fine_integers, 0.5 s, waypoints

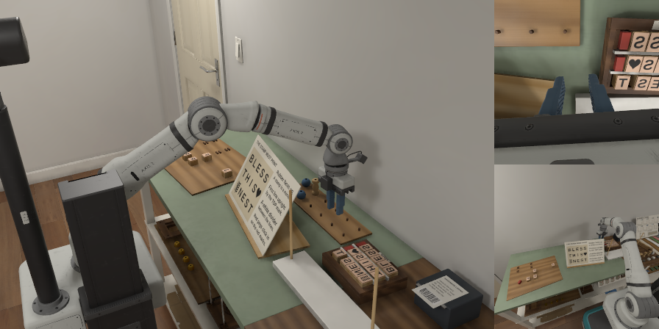R -112 -672 142, -1 1 -100, -100 -9 1, 31. Base. Camera -1207 73 978, 82 -35 -46, -42 -91 -5
-11182,-67180,14169,23184,-21178,-174,3095,0,0,0

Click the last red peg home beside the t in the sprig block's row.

-8127,-68565,16279,23543,-20733,-41,3095,-4,0,0
